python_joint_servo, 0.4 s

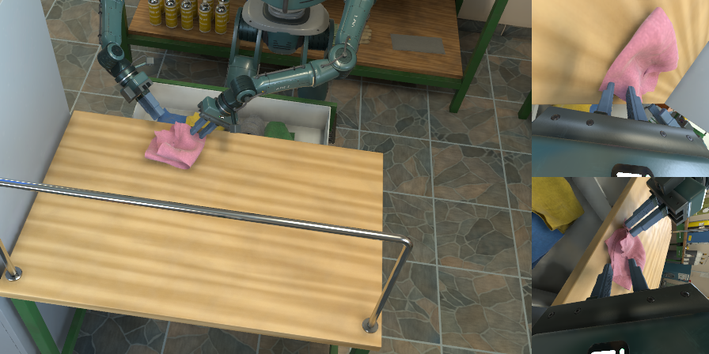R joints 38 74 -51 91 130 -48 17, 498 -330 859, 42 70 -58, 28 50 82, 29. L joints 69 -5 -81 60 73 -51 -101, 521 -205 825, 18 -59 -79, 23 -75 62, 22. Torso joints 338. Base. Camera 1728 38 2210, -61 -1 -79, -11 99 7
right.servo_j([0.671, 1.297, -0.899, 1.580, 2.270, -0.835, 0.296])
right.gripper.move(0.029)
left.servo_j([1.202, -0.096, -1.420, 1.050, 1.280, -0.889, -1.762])
left.gripper.move(0.022)
torso.move(0.338)
base.move(0.000, 0.000, 0.000)

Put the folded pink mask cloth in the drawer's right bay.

right.servo_j([0.631, 1.333, -0.912, 1.666, 2.258, -0.725, 0.344])
left.servo_j([1.200, -0.098, -1.421, 1.045, 1.280, -0.889, -1.765])
left.gripper.move(0.023)
